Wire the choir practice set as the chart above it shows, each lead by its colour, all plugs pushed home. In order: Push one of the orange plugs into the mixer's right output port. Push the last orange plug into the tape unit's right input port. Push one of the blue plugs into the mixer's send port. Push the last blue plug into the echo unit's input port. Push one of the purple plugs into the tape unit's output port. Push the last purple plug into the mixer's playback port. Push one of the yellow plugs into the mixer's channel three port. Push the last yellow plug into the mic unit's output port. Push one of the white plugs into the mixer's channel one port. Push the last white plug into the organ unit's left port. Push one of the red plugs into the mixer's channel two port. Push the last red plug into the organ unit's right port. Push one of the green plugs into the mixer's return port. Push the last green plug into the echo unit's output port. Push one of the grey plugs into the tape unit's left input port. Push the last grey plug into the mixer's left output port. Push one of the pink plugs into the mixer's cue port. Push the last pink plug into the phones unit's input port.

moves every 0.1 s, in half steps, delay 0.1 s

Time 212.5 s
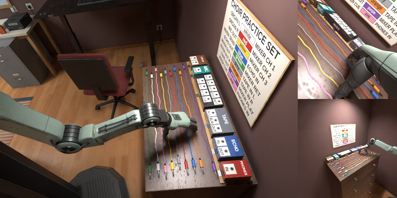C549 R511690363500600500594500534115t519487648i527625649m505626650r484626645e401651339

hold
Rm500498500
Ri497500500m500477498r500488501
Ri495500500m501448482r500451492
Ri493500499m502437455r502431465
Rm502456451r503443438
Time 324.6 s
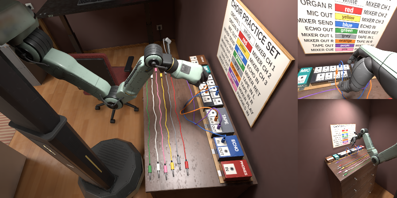C549 R535647407524589540591495458046t519512648i520601649m508552589r487548579e436664401

R471526595493474505500
R473528594494474503500
R476534594491474504500
R477540592490474506500
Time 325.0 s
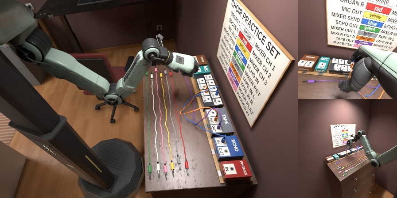C549 R528653429514592537597495477046t519512648i520601649m508552589r487548579e433668410

R478544590492474507500
R480552586492474507500
R483560581490474506500
R487568572490476506500
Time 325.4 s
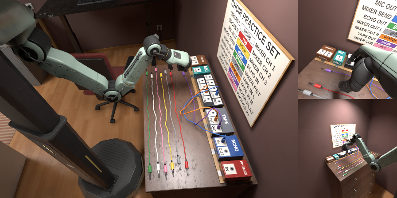C549 R523664448502595531600499497046t519512648i520601649m508552589r487548579e429670418

R488574562492480507500
R492572541495486504500
R496558521499492502500
R497532505500498500500
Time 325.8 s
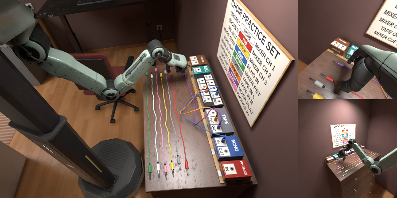C549 R520680460494597525599504511046t519512648i520601649m508552589r487548579e425672423

R498510499
hold
hold
hold
hold
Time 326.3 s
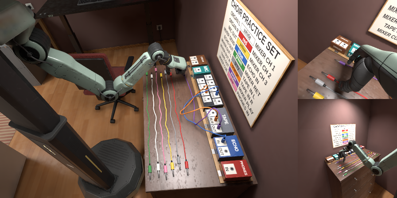C549 R520683460494596526599504511046t519512648i520601649m508552589r487548579e423674422

hold
R501500498
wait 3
R507506508
R515514519500502500500
R522522527500504500500
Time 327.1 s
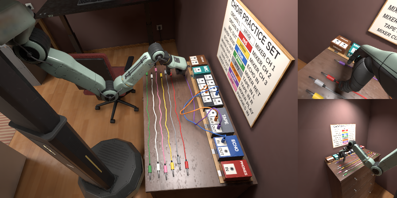C549 R521683460494596526599503511046t519512648i520601649m508552589r487548579e423673423

R524528528500504500500
R514526516
R502522505
R496520500
